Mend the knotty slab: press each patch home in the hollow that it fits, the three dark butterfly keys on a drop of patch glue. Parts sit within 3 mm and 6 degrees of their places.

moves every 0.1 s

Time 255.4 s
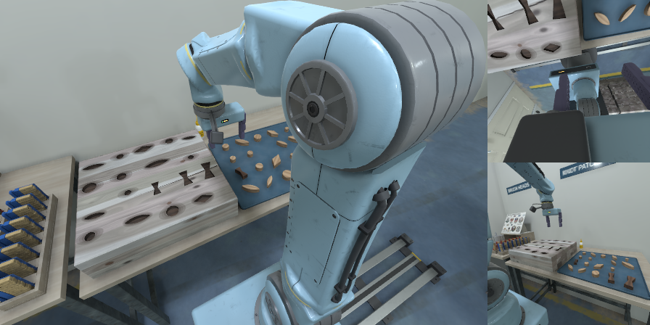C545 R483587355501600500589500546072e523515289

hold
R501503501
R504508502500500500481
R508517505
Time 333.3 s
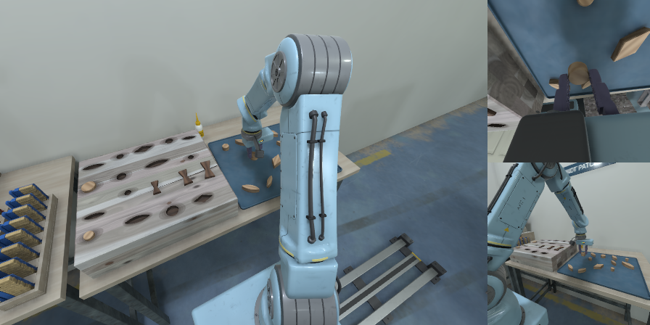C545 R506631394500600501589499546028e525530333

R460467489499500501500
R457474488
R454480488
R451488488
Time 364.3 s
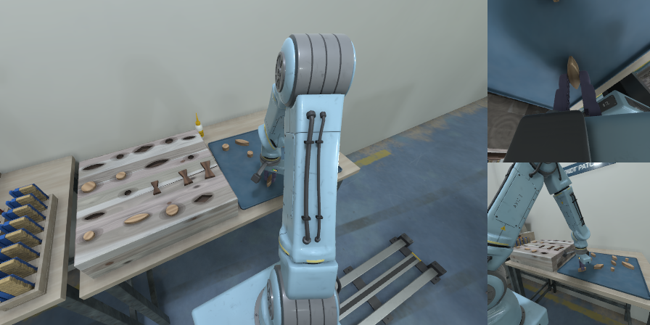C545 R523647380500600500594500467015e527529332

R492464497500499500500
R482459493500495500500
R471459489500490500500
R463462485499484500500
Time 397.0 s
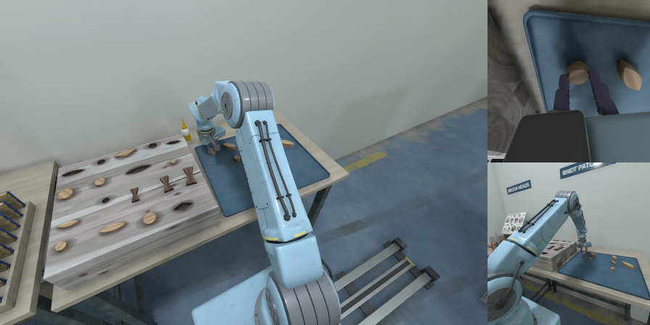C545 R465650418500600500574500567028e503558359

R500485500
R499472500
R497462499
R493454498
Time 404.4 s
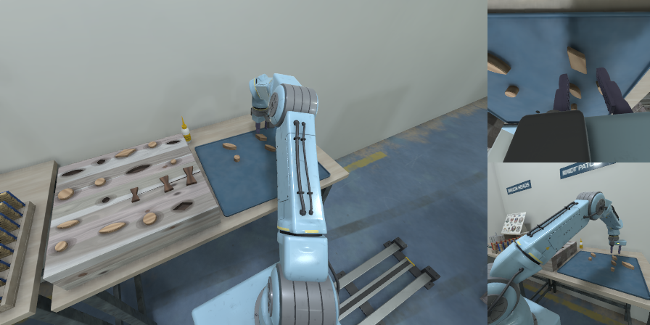C545 R517641443500600500580500561038e530565367

hold
hold
R500507500
R500514499
R500517500
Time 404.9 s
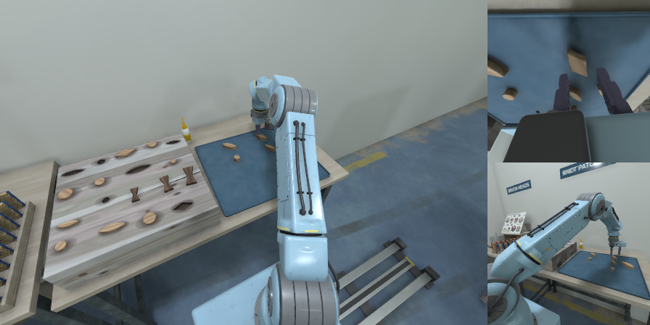C545 R517644443501600500580500560038e530566368

R500515500
R500511500
R501507500
R502503501
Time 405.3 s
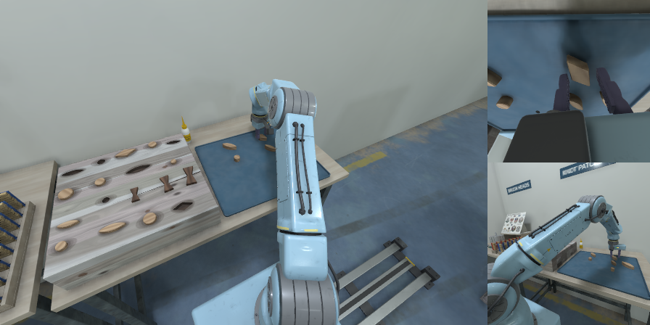C545 R518649443500600500580500560038e530568369

R502501502
hold
hold
R500500500500500500462
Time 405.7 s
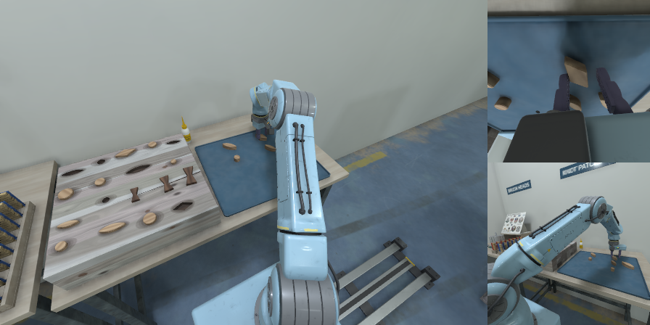C545 R518649443501600500580500560038e531568369

hold
hold
hold
hold
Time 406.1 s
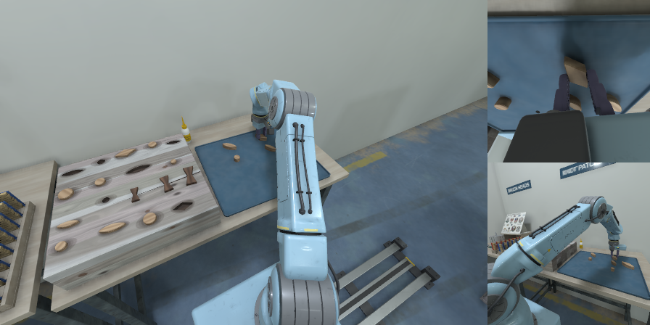C545 R518649443501600500580500560025e531568369

hold
hold
hold
R500494500
R500487500
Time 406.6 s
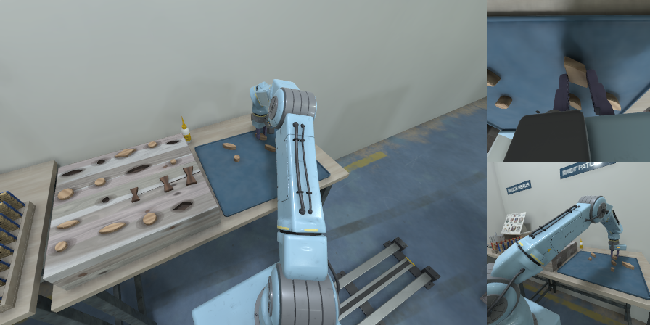C545 R518649443500600500580500560025e531568369

R499477497
R496471492
R488471480500498500500
R481476469500496500500e499465476
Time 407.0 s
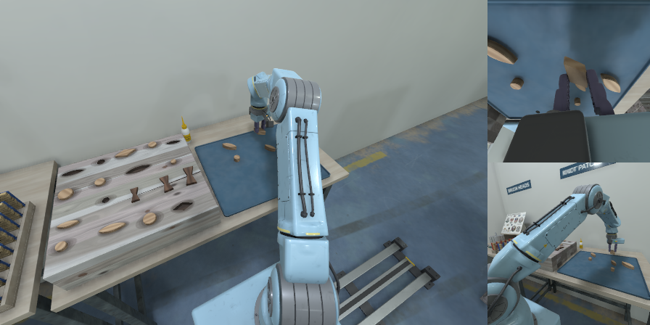C545 R515636437501600500578500562025e530559364

R477480461500494500500
R475483456500491501500
R474486455499488500500
R476487455499487500500
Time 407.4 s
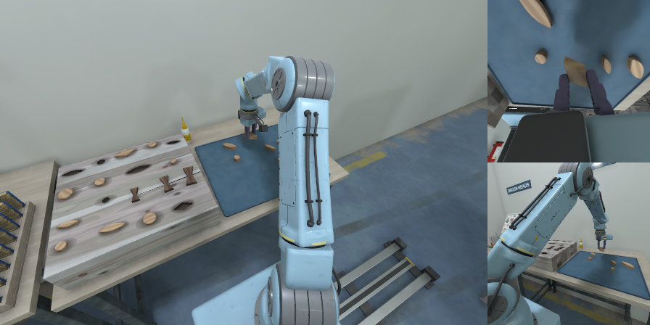C545 R504629418500600500568500573025e528544351

R474486454499486500500
R475486455500486500500
R474486455500486500500
R474485454499486500500
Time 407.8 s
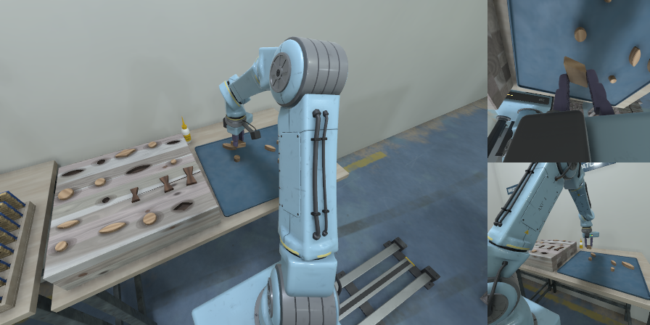C545 R493623398500600500552499586025e526533338

R475486456499486500500
R475487455500486500500
R474489455500487500500
R474492454499486500500
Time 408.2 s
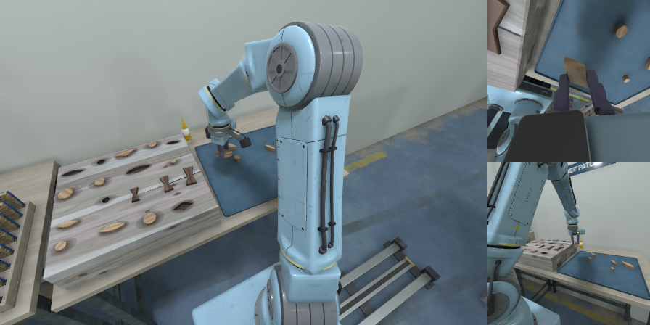C545 R482618378501600500533500594025e523525324

R474496454499486500500
R474498453500486501500
R473500454500487501500
R473502454500488500500
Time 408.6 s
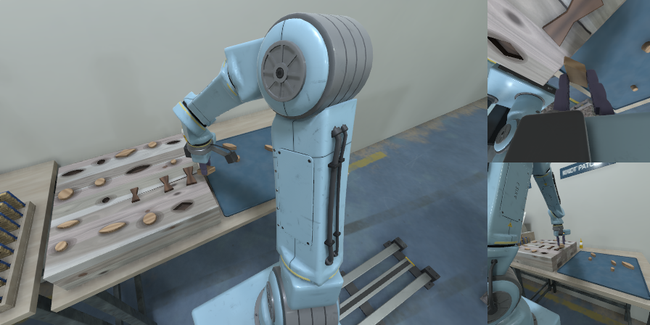C545 R471618358500600500513500599025e520520313

R473503454499489500500
R475502455499492500500
R478502461500495500500
R482502469500498500500
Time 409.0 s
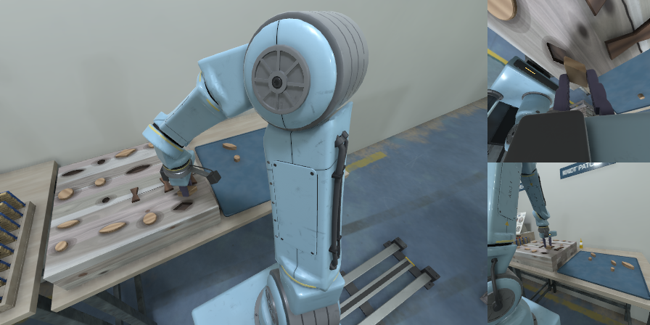C545 R461619340500600500502500600025e516519306

R487501479
R492501486
R497501494
hold
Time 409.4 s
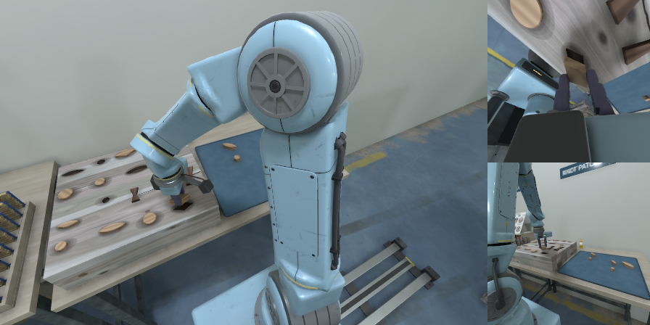C545 R458619335500600500502500600025e515518304

hold
R500507501500499500500
R501514501501499500500
R501514501e498503511
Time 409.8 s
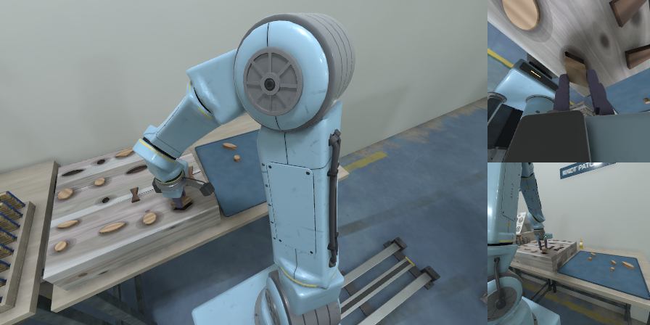C545 R458623335500600501501499600025e514519306

R501510500
R500509501
R500509500
R500511500
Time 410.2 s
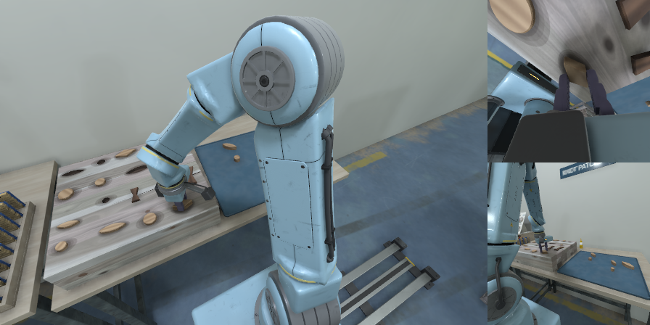C545 R458627335500600501501499600025e513520310

R500511500
R500507500
hold
hold
R500501500
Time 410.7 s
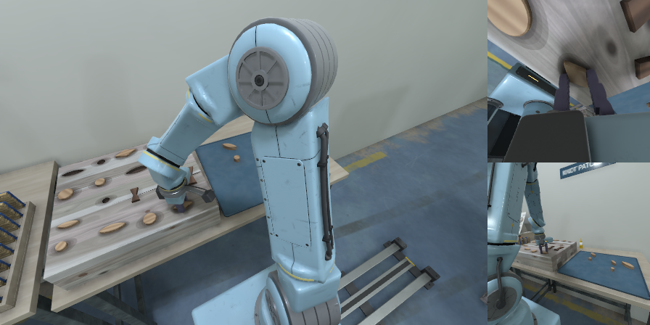C545 R458629335500600501501499600025e512521312

R500500500500500500513
hold
hold
hold
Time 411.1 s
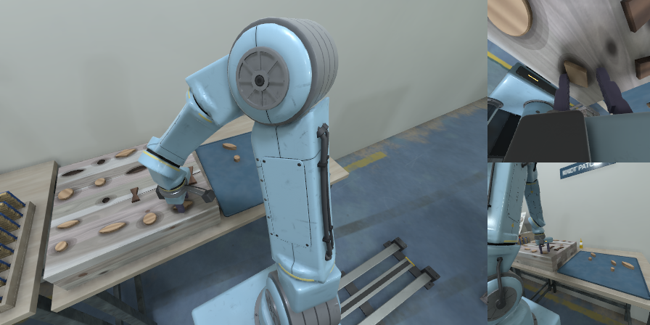C545 R458629335500600501501499600038e512521311

hold
R500499499
R500499497
hold
hold
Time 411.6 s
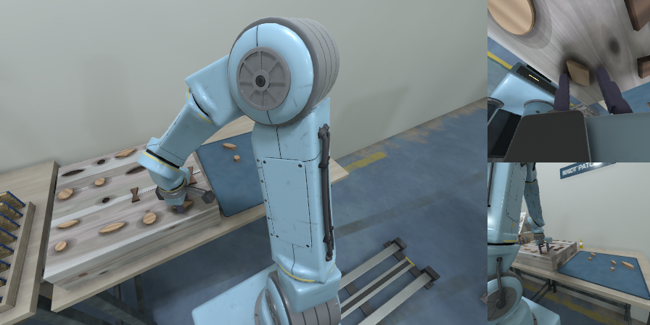C545 R458629334500600501501499600038e512521311

hold
R500494500
R501488501
R508484507
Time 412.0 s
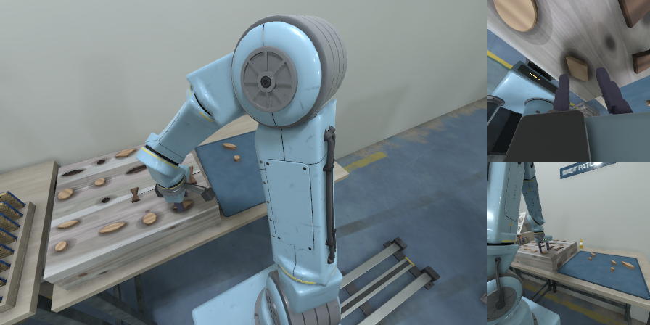C545 R459625335500600501501499600038e513520309

R517484515499500500495
R528488524499501500500
R536494532500502500500
R539498535500504500500
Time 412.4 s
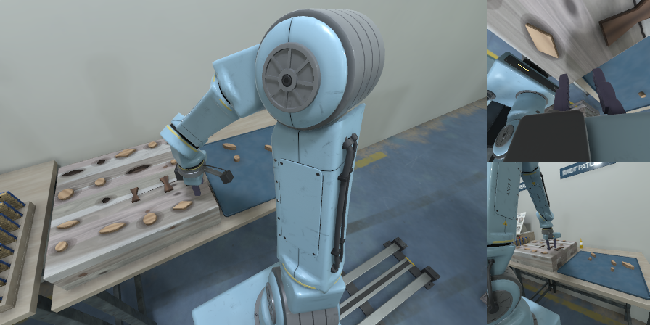C545 R472621346500600500503500600033e519518306

R541500536500505500500
R541503536500505500500
R541505535500505500500
R541509535500506499500
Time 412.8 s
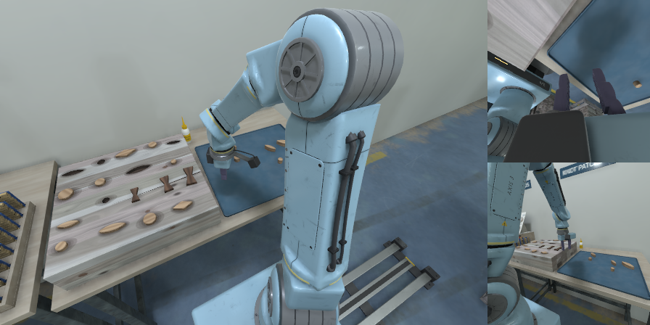C545 R489622361500600500511500599033e525519310

R540511535501506499500
R538514534500505500500
R539515534500505500500
R539516535500506499500
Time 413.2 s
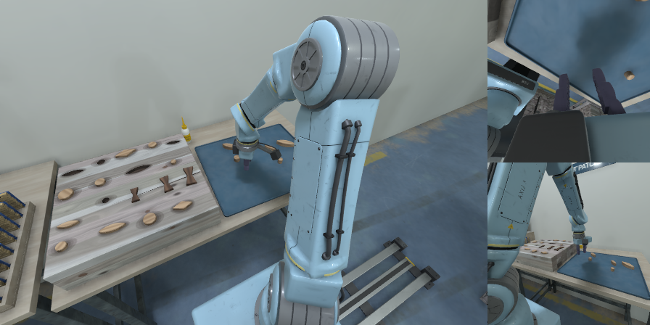C545 R506628376500600500520500598033e530523320

R539516534501506499500e519514527
R538516533501505500500
R538515533500505500500
R538516534500505500500
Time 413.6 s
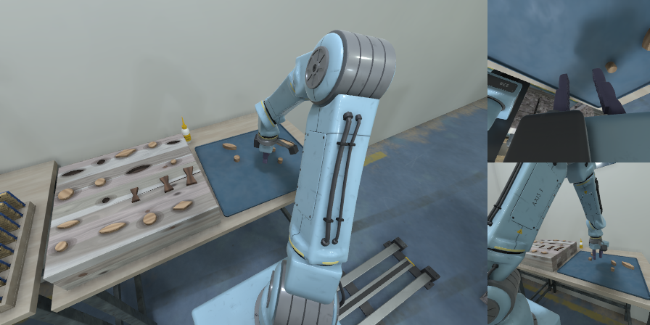C545 R522635391500600500527500596033e539529332

R536515532500504500500
R532513527
R526511522
R518507515
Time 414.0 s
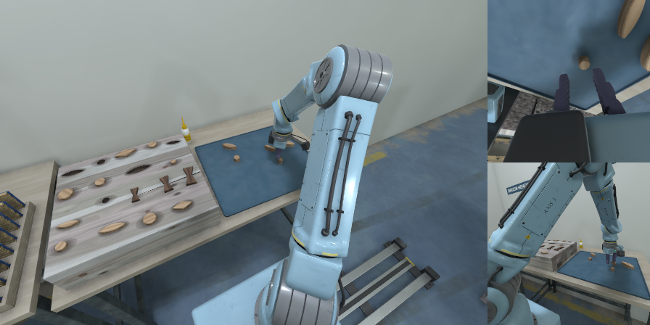C545 R535641402500600499530501595033e546537341

R511504510
R505502504
hold
hold
hold
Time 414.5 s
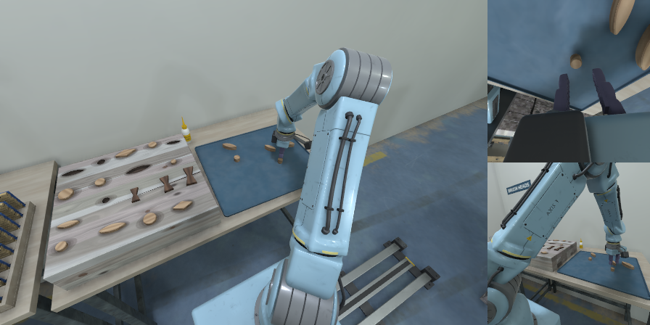C545 R537641404500600500530500595033e547539343

hold
hold
R499507500
R499514500
R500517500
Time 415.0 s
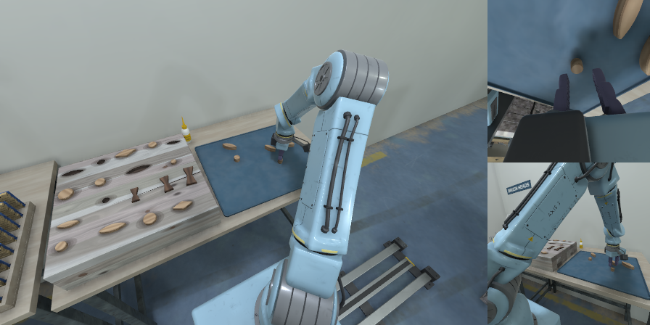C545 R537645404500600500530500595033e547540344

R501514500
R500511500
R500507501
R501503502
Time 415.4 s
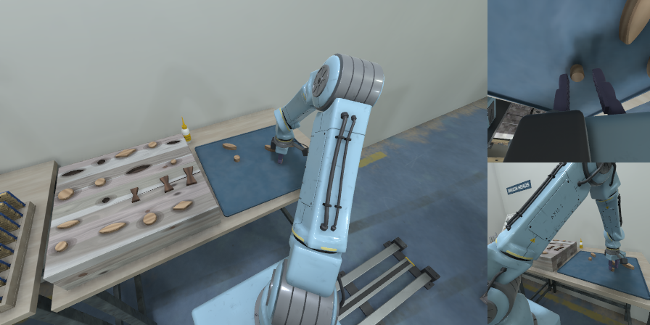C545 R537649404500600500530500595033e548542347

R501501502
hold
hold
R500500501500501500467
hold
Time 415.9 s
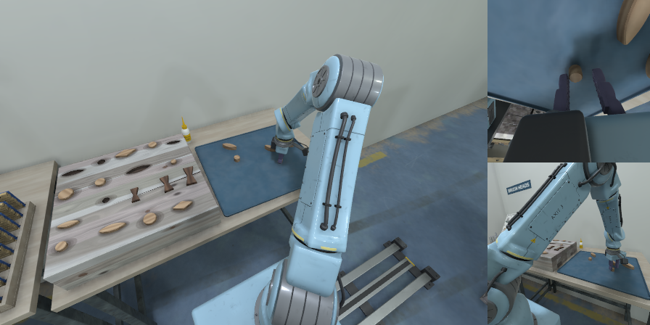C545 R537649405500600500531500595030e548542347

R500500500
hold
hold
hold
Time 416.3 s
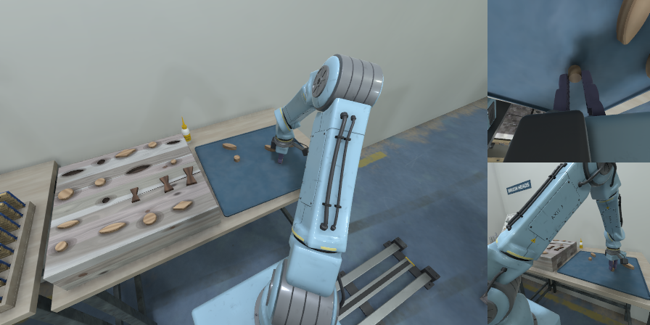C545 R537649405500600500531500595018e548542347

hold
hold
R500494500
R499486500
R496476498
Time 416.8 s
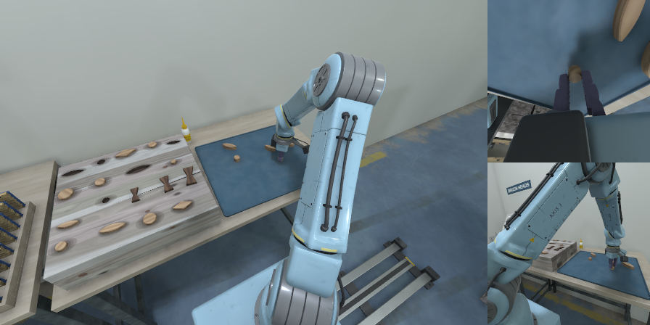C545 R537647405500600500531500595018e547541346

R491469496
R478468490
R464474484
R455478480
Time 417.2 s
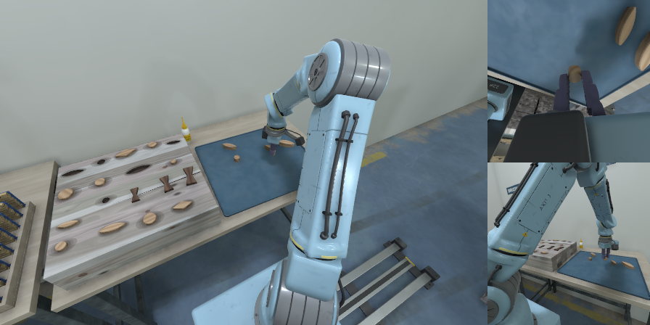C545 R528634401500600500531500595018e542534338

R452481478
R453483479
R451483479
R452483478
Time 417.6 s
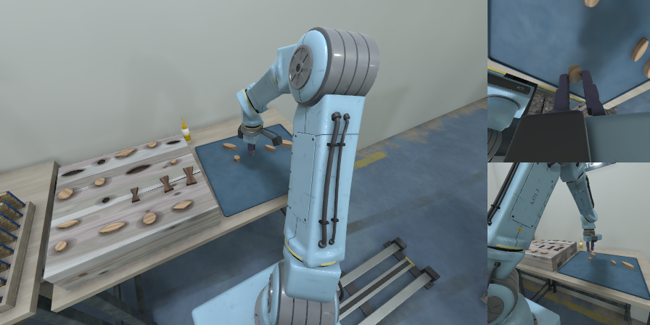C545 R505625390500600500531500595018e532528330

R452483478
R452484478
R452486479
R450489478
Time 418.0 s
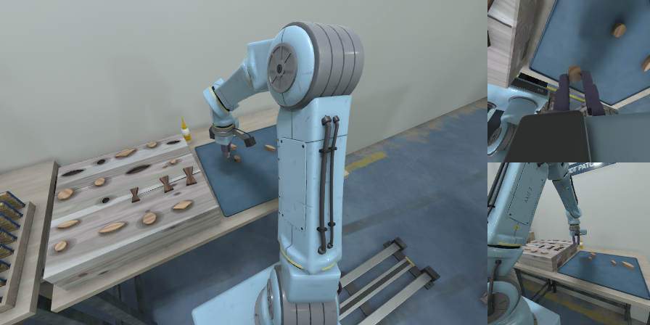C545 R484619380501600500531500595018e523525324

R450492478e484500497
R450496477
R451500477
R449501477
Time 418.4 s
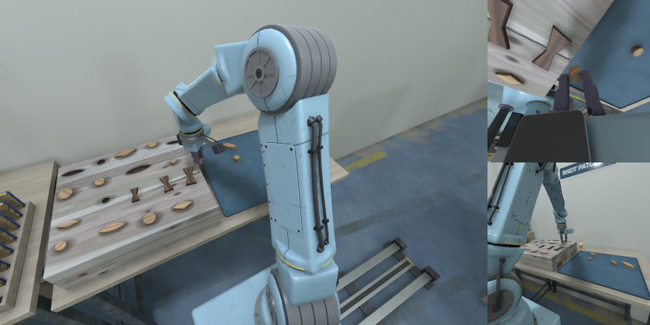C545 R465617372501600500531500595018e515525323

R449502477
R450502477
R449501477
R449502477
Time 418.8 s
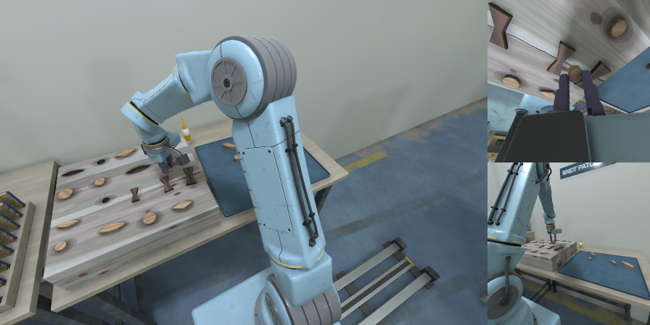C545 R440618360501600500531500595018e504528324

R450502477
R451502477
R450502477
R450502477
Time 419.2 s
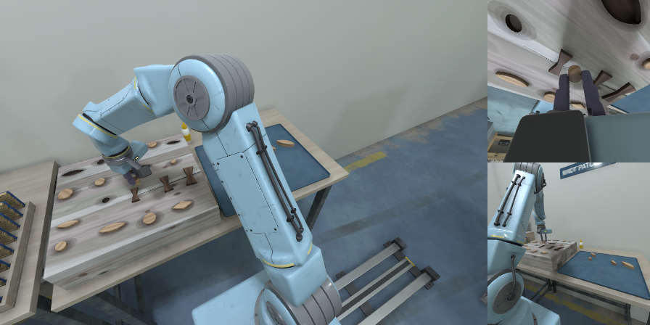C545 R418619350501600500531500595018e490534325

R452501477
R459501481
R465502484
R476501489
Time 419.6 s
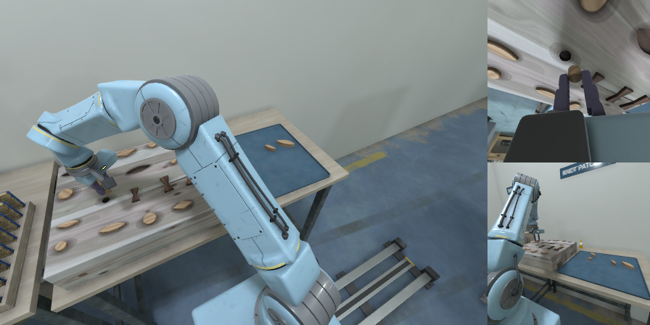C545 R402619342501600500531500595018e477541323

R486500493
R494500497
hold
hold
R500500500
